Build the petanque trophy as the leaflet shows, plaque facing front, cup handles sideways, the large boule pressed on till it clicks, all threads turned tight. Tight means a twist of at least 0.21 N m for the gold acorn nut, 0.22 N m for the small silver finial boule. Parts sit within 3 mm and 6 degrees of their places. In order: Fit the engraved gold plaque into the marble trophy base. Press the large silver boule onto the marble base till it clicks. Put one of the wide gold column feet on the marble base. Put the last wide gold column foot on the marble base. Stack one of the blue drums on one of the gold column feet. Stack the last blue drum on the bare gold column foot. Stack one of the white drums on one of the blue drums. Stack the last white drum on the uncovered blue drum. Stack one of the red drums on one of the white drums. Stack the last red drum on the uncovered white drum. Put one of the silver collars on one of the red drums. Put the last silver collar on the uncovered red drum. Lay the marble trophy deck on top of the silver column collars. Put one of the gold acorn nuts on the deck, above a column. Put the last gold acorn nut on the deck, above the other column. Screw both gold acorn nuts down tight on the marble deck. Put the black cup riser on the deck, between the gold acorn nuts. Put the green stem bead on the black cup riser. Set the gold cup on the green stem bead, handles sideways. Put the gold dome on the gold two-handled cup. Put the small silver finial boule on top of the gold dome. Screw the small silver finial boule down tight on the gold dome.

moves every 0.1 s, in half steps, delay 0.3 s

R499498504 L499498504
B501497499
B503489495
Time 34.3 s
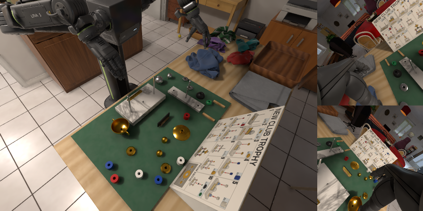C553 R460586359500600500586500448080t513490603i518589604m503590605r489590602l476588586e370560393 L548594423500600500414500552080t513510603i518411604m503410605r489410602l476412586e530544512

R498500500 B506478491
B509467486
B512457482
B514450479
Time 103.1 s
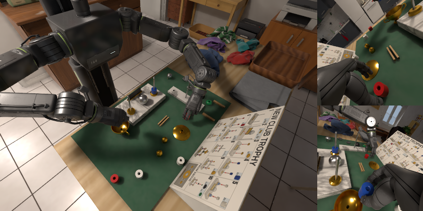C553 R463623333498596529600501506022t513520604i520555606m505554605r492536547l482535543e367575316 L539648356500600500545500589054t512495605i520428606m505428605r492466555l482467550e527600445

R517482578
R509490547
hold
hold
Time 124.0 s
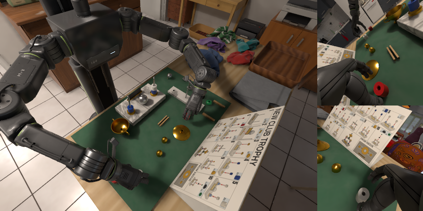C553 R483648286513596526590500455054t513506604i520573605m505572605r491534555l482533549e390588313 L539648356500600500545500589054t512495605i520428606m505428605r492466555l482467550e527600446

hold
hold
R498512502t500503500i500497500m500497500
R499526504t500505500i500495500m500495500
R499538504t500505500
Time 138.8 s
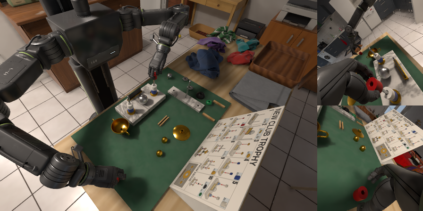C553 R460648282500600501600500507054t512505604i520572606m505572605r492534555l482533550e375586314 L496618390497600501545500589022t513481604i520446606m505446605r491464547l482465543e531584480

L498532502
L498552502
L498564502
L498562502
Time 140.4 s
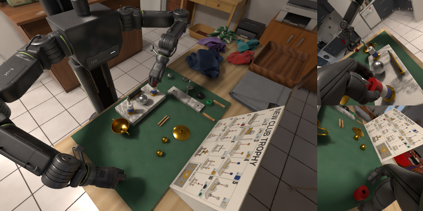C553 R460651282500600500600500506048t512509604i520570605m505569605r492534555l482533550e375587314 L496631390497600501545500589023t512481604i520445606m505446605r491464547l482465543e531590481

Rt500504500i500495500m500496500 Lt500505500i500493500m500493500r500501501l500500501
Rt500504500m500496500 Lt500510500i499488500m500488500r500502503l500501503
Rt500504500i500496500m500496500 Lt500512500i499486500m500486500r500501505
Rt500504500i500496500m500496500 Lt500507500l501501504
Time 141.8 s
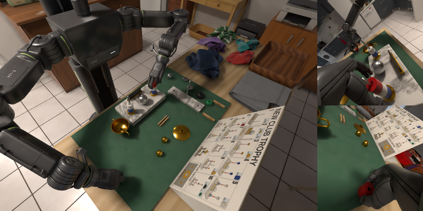C553 R460656282500600500600500506023t513521604i520557605m505557605r492534554l482533549e376590314 L496631390497600501545500589054t512494604i520428606m505428605r491466555l482466549e531590481

Rm499493498r500500498l500500498
hold
Rr500500498l500500498
hold
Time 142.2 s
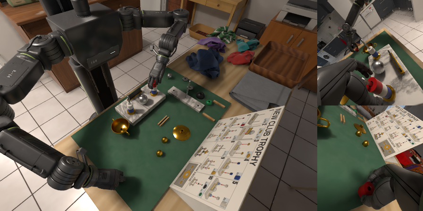C553 R460656282500600500600500506022t513521604i520557605m506556605r492534551l483533546e376590314 L496631390497600501545500589054t512494604i520428606m505428605r491466555l482467550e531590481

hold
R501482510r500501498l500501499 L498480502
R503464520 L502462502
R508442543 L514452498
R512428569 L534456497
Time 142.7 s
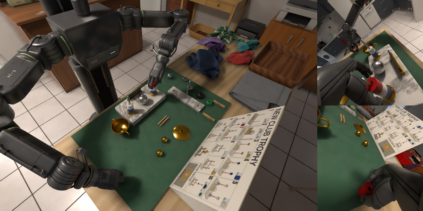C553 R460656282500600500600500506022t513521604i520557605m505556605r492533549l483533544e376590314 L496631390497600501545500589054t512494604i520428606m505428605r491466555l482467550e531590481

R516418595r499501499l500501500e475456506 L565468503e499488510
R518412611e473452508 L593482513e497492523
R517412623500496500500e481456507 L610502533500500498500
R516414629500492500500e485462506 L613522555
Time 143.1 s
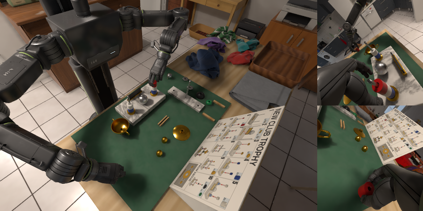C553 R462649286500600500600500506022t513521604i520557605m505556605r492534548l482534543e374586314 L498625390497600501545500589054t512494604i520428606m505428605r491466556l482467550e531588480

R515418631502482500500e493466505 L605540574
R515422633502472500500e505468503 L597554587
R514426637502464502500e516468502 L587562597499500496500
R514430639500460502500e526468500 L581568600
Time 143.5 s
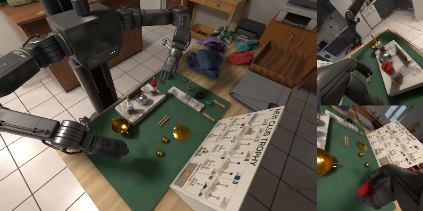C553 R464636304500600499600500507022t513521604i520557605m505556605r491535547l482535543e369579315 L513624393497600501545500589054t512494604i520428606m505428605r491466556l482467550e530587486

R512434642500458502500e530468500 L575570602
R510440642502456500500e538466501 L573570603
R508448644502456500500 L573570601500498498500
R506456641502458500500 L572566595
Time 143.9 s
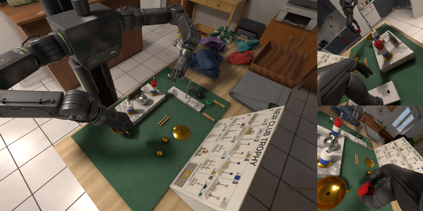C553 R467624324500600499597500523022t513521604i520557605m505556605r491535547l482535543e370574316 L528633407498600500545500589054t512494604i520428606m505428605r491466556l482467550e526590499

R503472623502464502500 L564556580
R500486597502472502500 L553544563502500498500
R499496563502482502500 L534526540
R497500533502490500500
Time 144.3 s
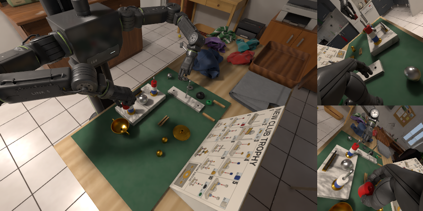C553 R468616346500600499590500544022t513521604i520557605m505556605r491535547l482535543e376569316 L539644422499600500545501590054t512494604i520428606m505428605r491466556l482467550e521592508

hold
hold
hold
hold
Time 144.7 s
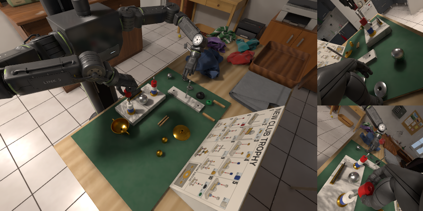C553 R469614358500600499584501554022t513521604i520557605m505556605r491535547l482535543e382567316 L546650430499600500545500590054t512494604i520428606m505428605r491466556l482467550e519593510

hold
hold
L498498498
R498498498
L498498498
Rt500513497m500492497r500501500l500501499
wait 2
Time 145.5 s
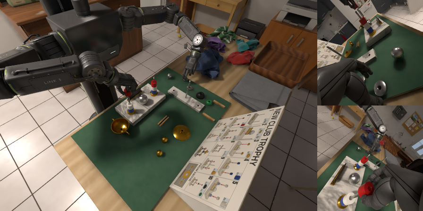C553 R469614359500600500584500555022t513521604i520557605m505556605r491535547l482535543e382567316 L547650430500600500545500590054t512494604i520428606m505428605r491466556l482467550e520593510

R496500501
R494504501502500498500t500512497i499494499m500494498
R494508499t500510498i499495499m500496498
R494510499
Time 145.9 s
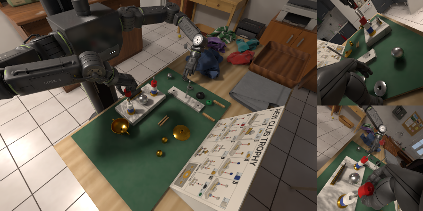C553 R469614358500600500584500555022t512521604i520556605m505556605r491536547l482536542e382567316 L546650430500600500545500590054t512494604i520428606m505428605r491466556l482467550e520593510

R496510501m500495498
R496510501t501510498
R498510500
R498510500
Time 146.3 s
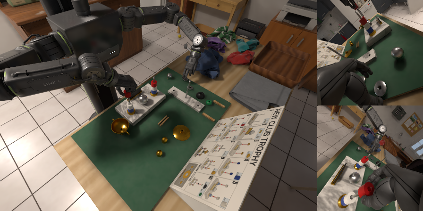C553 R468615358501600500584499555023t512521604i520556605m505556605r491536547l482536542e381568316 L546650430500600500545500590054t512494604i520428606m505428605r491466556l482467550e520593510

R498510500
hold
hold
hold
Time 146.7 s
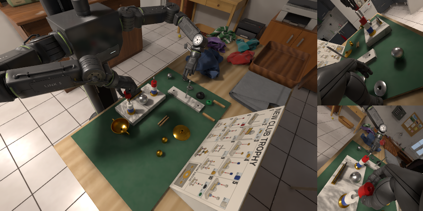C553 R468617358501600501584499555023t512520604i520556605m505556605r491536547l482536542e381569316 L546650430500600500545500590054t512494604i520428606m505428605r491466556l482467550e520593510

hold
R496514501t501512497i499494498
R496532501e502508498
R496552501e508516497
R498564500m500494498e507518495
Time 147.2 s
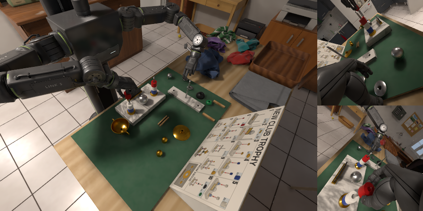C553 R468618358501600501584499555023t512520604i520556605m505556605r491536547l482536542e381569315 L546650430500600500545500590054t512494604i520428606m505428605r491466556l482467550e520593510

R498560500t502513497i499493499
R496550501t502514497m500493498
R496532501i499492498
hold
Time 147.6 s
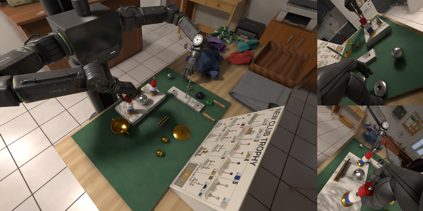C553 R468626358501600501584499555023t512521604i520556605m505556605r491536547l482536542e381571315 L547650430500600500545500590054t512494604i520428606m505428605r491466556l482467550e520593510

hold
hold
hold
Rt500507499i499496499m500496499 L496514501t500495500i500503500m500505500
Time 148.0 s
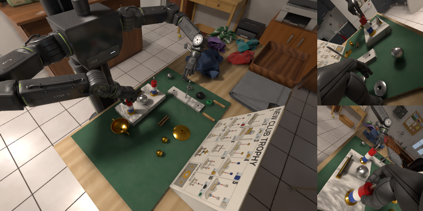C553 R468631358501600501584499555022t513521604i520556605m505556605r491536547l482536542e382573315 L547650430500600500545500590054t512494604i520428606m505428605r491466556l482467550e520593510

R498500500t500499500i500499500m500499500 L496528501
Ri500501500m500501500 L496540501498500498500t500495500i500504500m500505500
Rt500498500i500502500m500502500 L496540501t500496500i500504500m500505500
Rt500498500i500502500m500502500 L498532500t500496500i500504500m500505500
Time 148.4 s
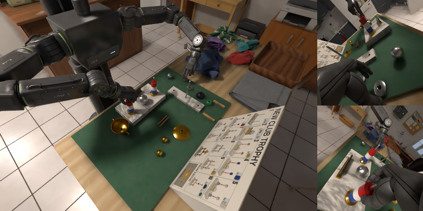C553 R468631358501600501584499555023t512520605i520557605m505556605r491536547l482536542e382573315 L546651430500600500545500590050t512492605i519429606m505430605r491466556l482467550e520593510

Rt500497500i500503500m500503500 L498522500t500496500i500505500m500505500
Rt500493500i500507500m500508500r500500501l500499503 Lt500496500i500505500m500505500
Ri500507500r500498505l500499502 Lt500496500i500506500m500505500
Rt500496500r500499504l501498505 Lt500496500i500506500m500505500
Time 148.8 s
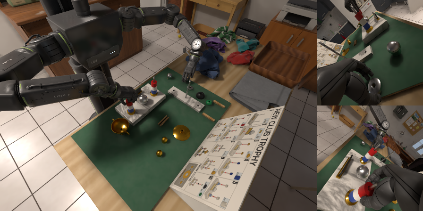C553 R468631358501600501584499555028t512518605i520559605m505558605r491536547l482536542e382573315 L546657430500600499545500589039t512487605i519434606m505437605r491466556l482467550e520595510

Rm500502500l500499502 Lt500499500i500507500m500505500
Rr500500502l501498503 Lt500501500i500507500m500500499
Rl501499502 Lt500499499i500504499m500501499
Rr500500502l501499502 Lt501491499i500504499m500503499r500500499
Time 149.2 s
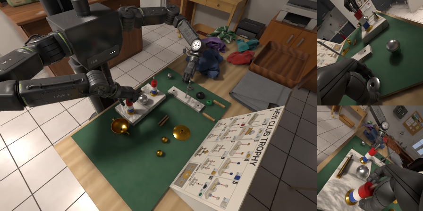C553 R468631358501600501584499555041t512512605i520566605m505566605r492535551l482534546e382573315 L546658430500600499545501590031t512484605i520439606m505441606r491466556l482467550e520595509

Rr500500502 Lt501485497i499506498m500506498r500500497l501500498
Rl500500501 Lt502482497i499508498m500508498
Rr500500501
Rr500500501 Lt501484497i499509498r500500498l501500498
Rl500501501 Lr500500498
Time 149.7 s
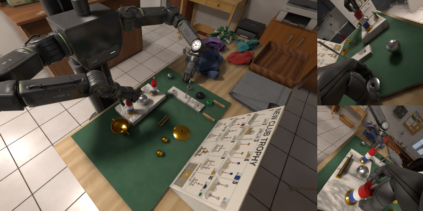C553 R468631358501600501584499555042t512512605i520566605m505566605r492534554l482532549e382574315 L546658430500600499544501590029t513484604i520442606m505442605r491466554l482467549e520595509

Lm499509497r500500498l500500498
hold
R498496500 L498498500r500500498l500500498
R498480500 L493482497
R500464498 L486464490
R508462485500504500500 L473438478t501489498i499506499m501506498r500499498l500499499
